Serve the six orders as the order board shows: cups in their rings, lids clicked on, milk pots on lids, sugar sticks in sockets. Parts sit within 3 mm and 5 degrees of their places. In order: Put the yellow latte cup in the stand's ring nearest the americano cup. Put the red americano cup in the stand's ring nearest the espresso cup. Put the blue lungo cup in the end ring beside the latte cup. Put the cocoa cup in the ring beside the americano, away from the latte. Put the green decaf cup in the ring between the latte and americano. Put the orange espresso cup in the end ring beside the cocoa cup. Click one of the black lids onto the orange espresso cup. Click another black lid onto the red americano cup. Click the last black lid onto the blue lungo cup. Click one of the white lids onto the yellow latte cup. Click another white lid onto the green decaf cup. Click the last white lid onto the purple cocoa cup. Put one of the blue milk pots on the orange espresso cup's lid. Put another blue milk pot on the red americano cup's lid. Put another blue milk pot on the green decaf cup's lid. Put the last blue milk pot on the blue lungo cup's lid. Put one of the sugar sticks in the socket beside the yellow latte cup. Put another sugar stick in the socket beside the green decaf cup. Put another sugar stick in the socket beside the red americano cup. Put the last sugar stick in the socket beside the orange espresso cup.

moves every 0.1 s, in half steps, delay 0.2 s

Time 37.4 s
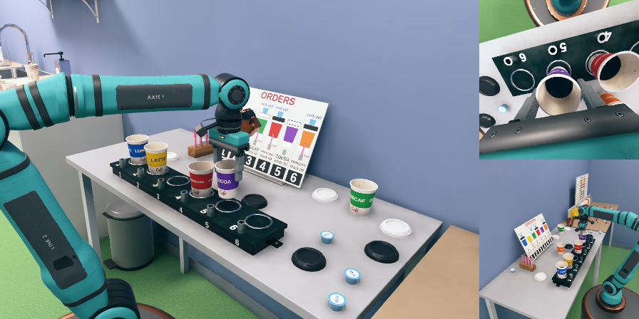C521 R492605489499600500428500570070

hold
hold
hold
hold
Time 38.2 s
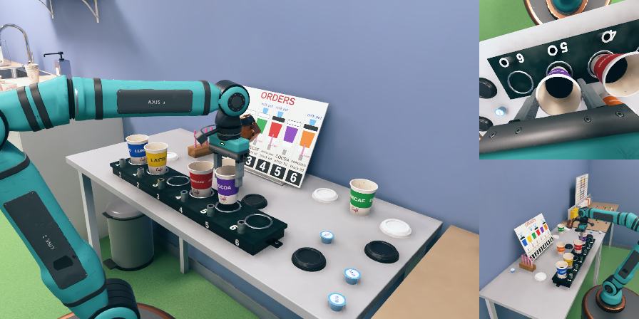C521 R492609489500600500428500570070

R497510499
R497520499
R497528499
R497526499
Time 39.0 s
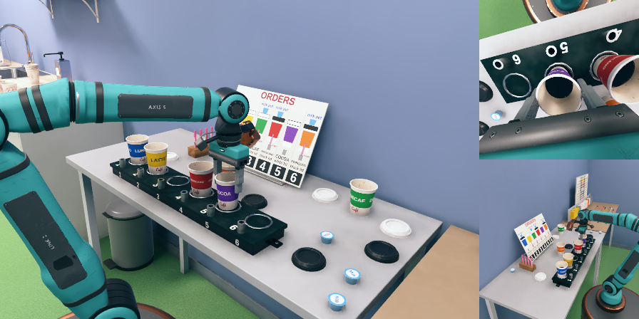C521 R492614489500600500428500570070

hold
R499502498500500500530
hold
hold
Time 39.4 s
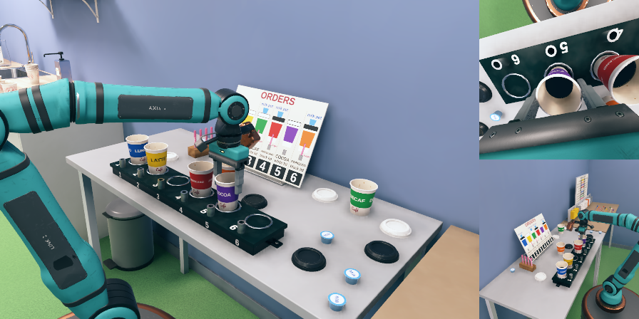C521 R492614489500600500428500570070

hold
R497486499
R497466499
R500434500
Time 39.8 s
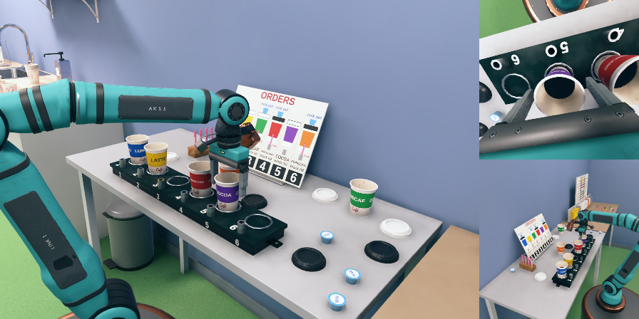C521 R492615489500600500428500570100

R506402500500498500500
R532398506500494500500
R572422510500486500500
R610456516500480500508
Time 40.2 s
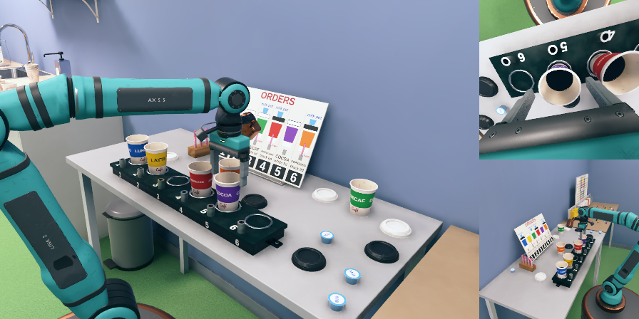C521 R492605489500600500428500569100

R635484520500476500500
R645500520500474500500
R647510519499474498500
R645514520499474498500
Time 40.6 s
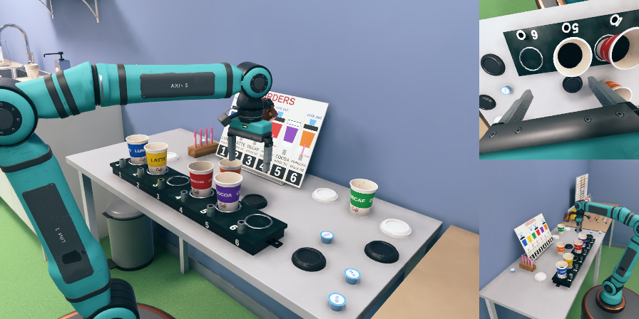C521 R509597491499600500421499562108

R645516520499476498500
R646516522500474500500
R646518522500474500500
R645518520500474500500
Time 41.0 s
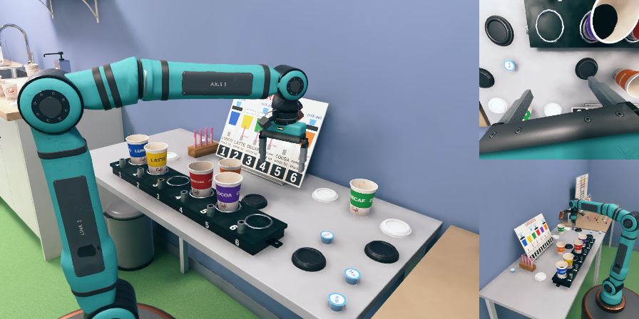C521 R532599495500600500413500550108

R643518521499474498500
R643516521501476497500
R645516520501474497500
R645516520501476497500
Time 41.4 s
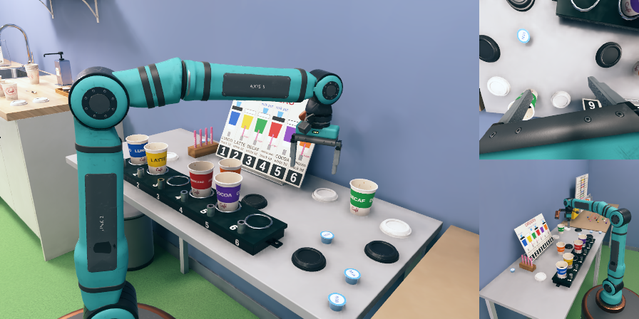C521 R555602498499600500407499537108

R645518520499474498500
R635518520499476498500
R619520517500478500500
R588522513500484500500
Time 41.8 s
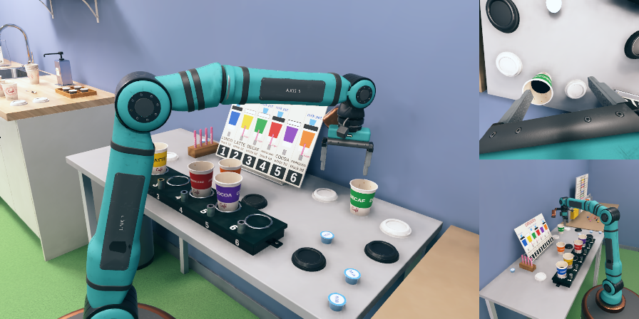C521 R578605501500600500403500524108

R551526507
R522524503
R504514501
hold
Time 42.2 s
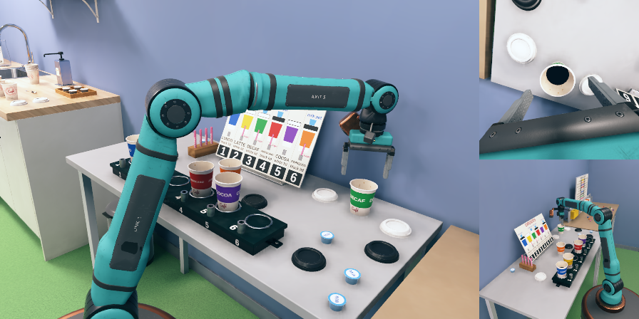C521 R592609503499600500401499516108

hold
hold
R498524501
R500550500
R500570500
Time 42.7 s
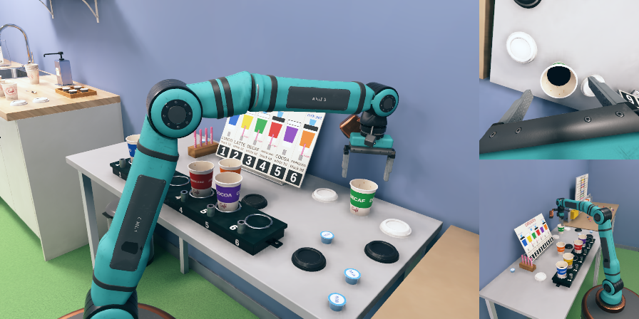C521 R592611503500600500401500516108

R498574501
R497556499
R497534499
R497514499
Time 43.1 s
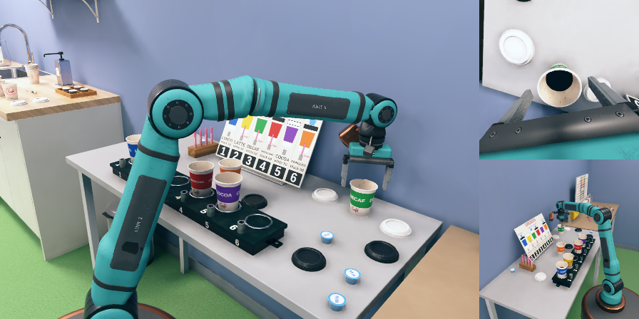C521 R592620503499600500401499516108

hold
hold
R498498501499500498460
R498498501500500500460
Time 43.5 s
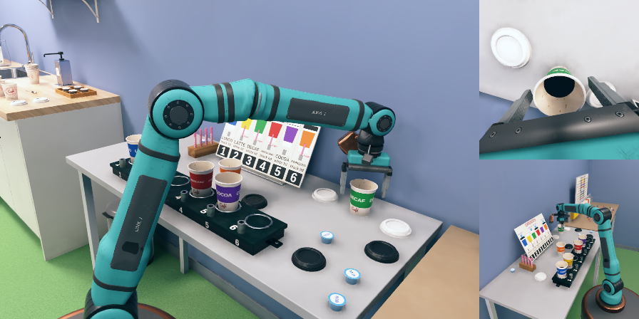C521 R592624503500600500401500516108

R498498501500500500465
hold
R497494499
R497476499
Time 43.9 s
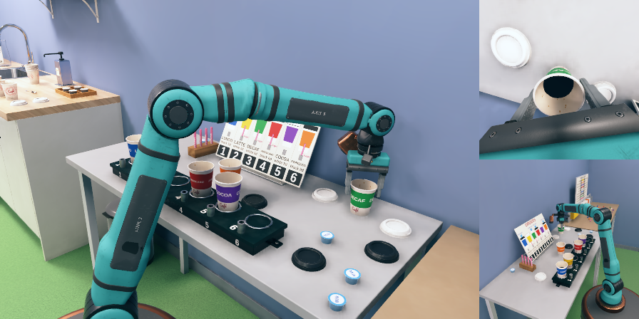C521 R592624503500600500401500516076

R496450499
R486414503499502498500
R470390505500504500495
R432394512500508500500
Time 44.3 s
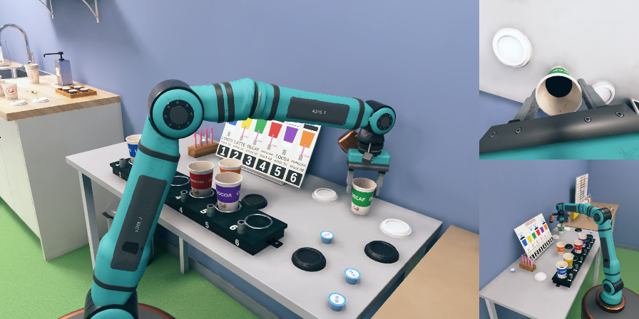C521 R592622503500600500401500516070

R396414518500512500500
R368436524500516500500
R356446526500518500500
R352452526500518500500
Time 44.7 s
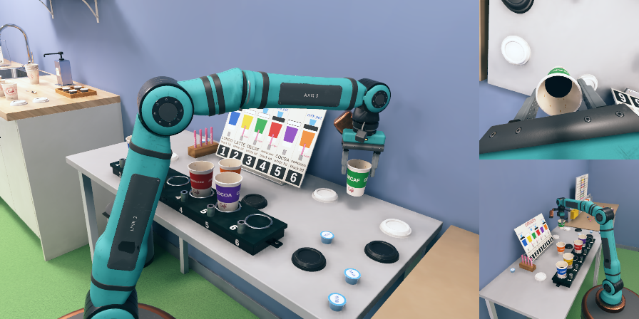C521 R585607505500600500402500519070

R352456526500518500500
R350458526500518500500
R350458526501518502500
R350460526503518501500
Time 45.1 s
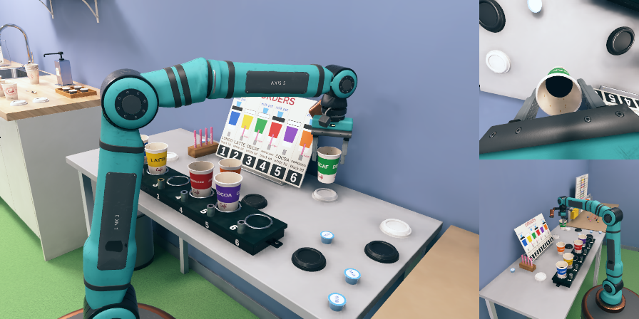C521 R562599509500600500404501528069

R350460526503518501500
R350460526500518500500
R350460526500518500500
R350460526501518502500
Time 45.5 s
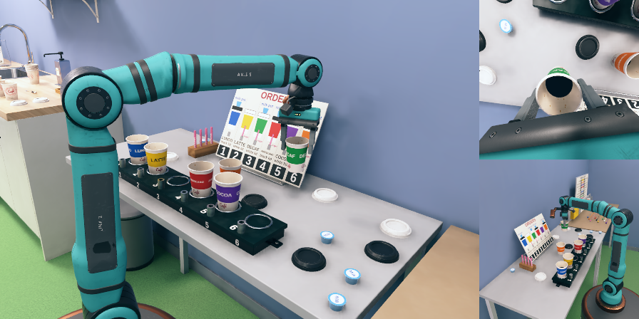C521 R539593513500600500407500538069

R349460525501518502500
R349460525501518502500
R349460525501518502500
R350464526503518501500
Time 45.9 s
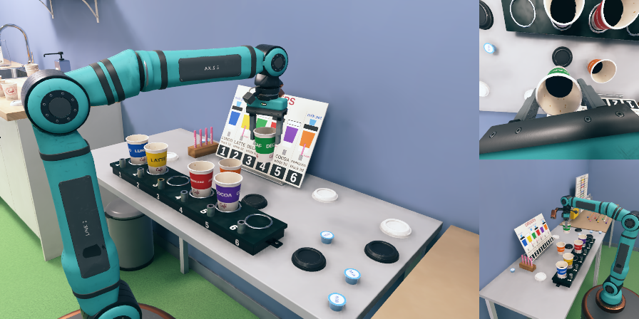C521 R516587518500600500412501547069

R348468527503518501500
R348478527502520499500
R346486526500520500500
R346494526501520502500
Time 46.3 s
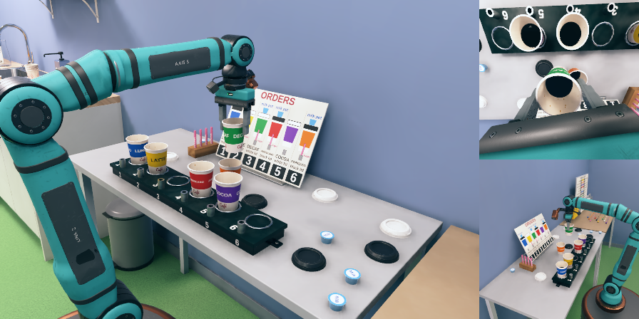C521 R492582522500600500417500555069

R346502526501518502500
R352520526501518502500
R366544523501516502500
R402582516
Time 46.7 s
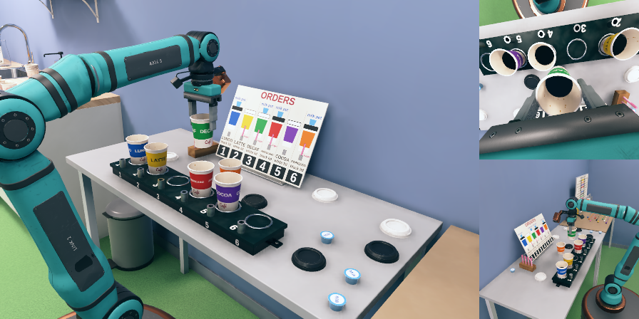C521 R469581526501600500423501564069

R442612510
R472622506
R490612502
R496586501
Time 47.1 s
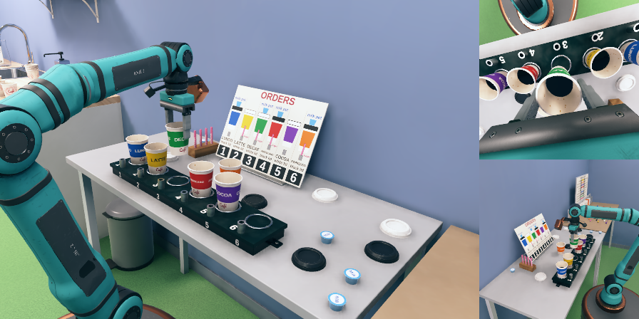C521 R452591529501600500428501569069

R497558499
R498532501
hold
hold
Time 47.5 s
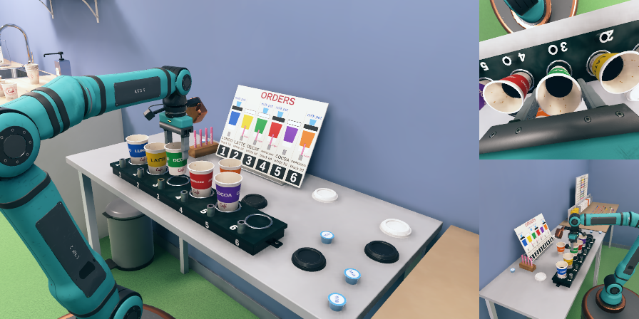C521 R450607529500600500428500569069

hold
hold
R499510498
R499520498
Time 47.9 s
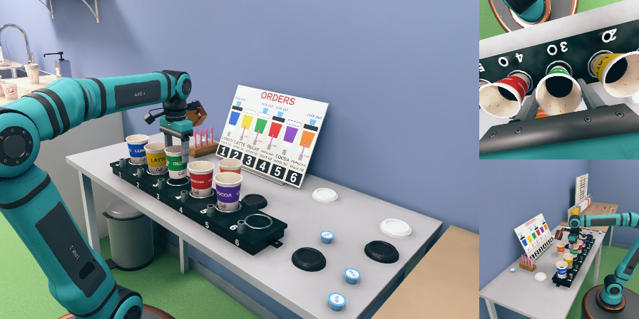C521 R450609530500600500428500569069

R499526498500502500500
R498526501
R498520501
R498514501
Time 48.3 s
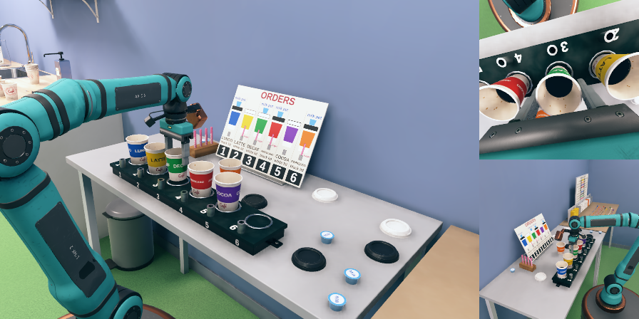C521 R451611529500600500428500569069

hold
hold
hold
R497500499500500500531
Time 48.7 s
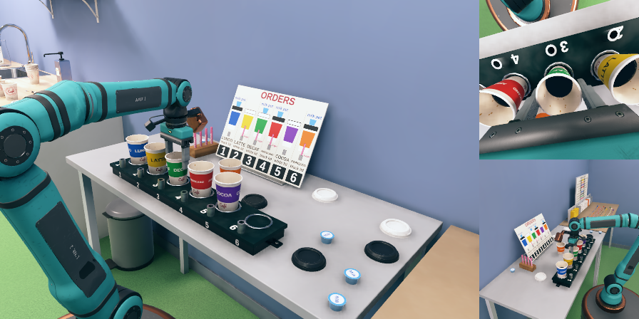C521 R451614530500600500428500570069

hold
hold
hold
R500488500
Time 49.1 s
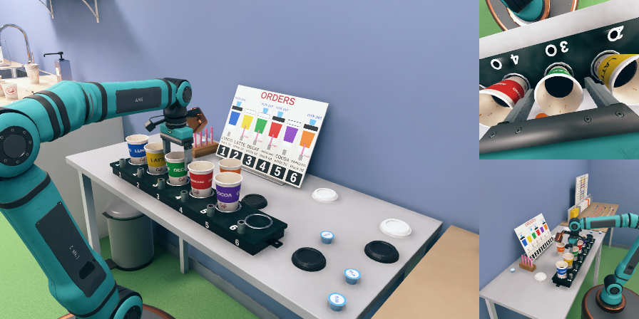C521 R450614530500600500428500570100

R500466500
R503434501
R509400501
R535396509
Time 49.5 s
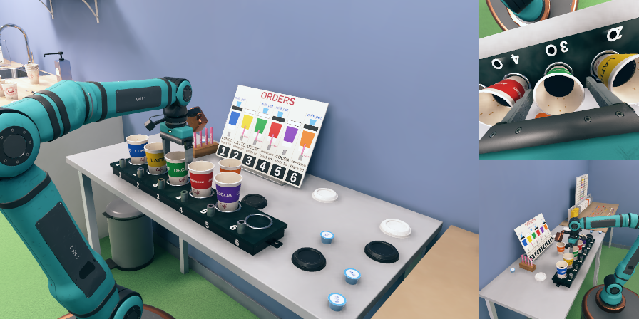C521 R451613530500600500428500570100

R575422520
R611464530500500500508
R634502537
R641526536
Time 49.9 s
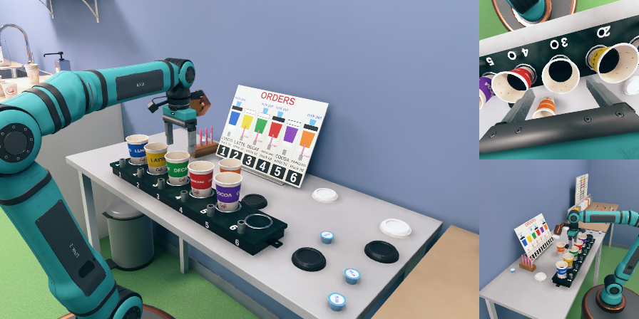C521 R455599531500600500428500570100

R643542536
R633548533
R616550528
R586544520
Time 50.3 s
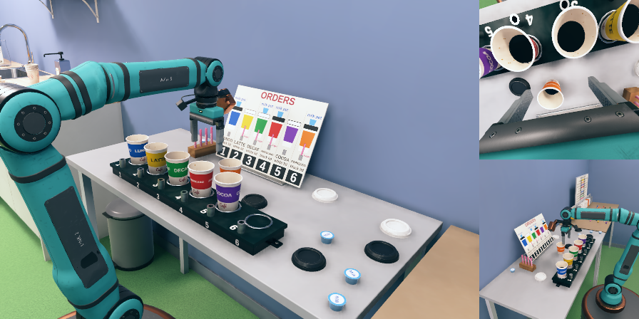C521 R476600537499600500428499570108

R551540511
R523530505
R506520500
hold
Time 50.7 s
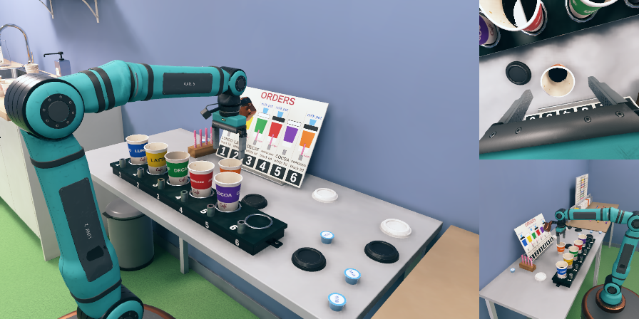C521 R491608541499600500428499570108

R499502498
hold
hold
R499524498
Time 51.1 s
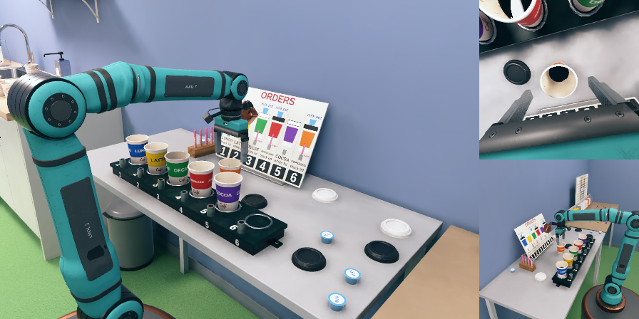C521 R492611541500600500428500570108

R499550498
R499572498
R499574498
R497556499
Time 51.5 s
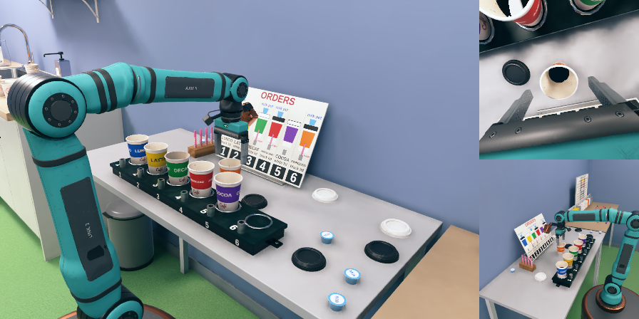C521 R493613541500600500428500570108

R497534499
hold
hold
hold
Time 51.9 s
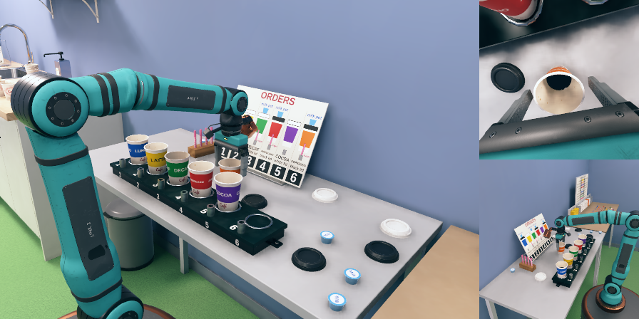C521 R493624541500600500428500570108

R499498498500500500460
R499498498500500500460
R499498498500500500460
R499498498500500500480
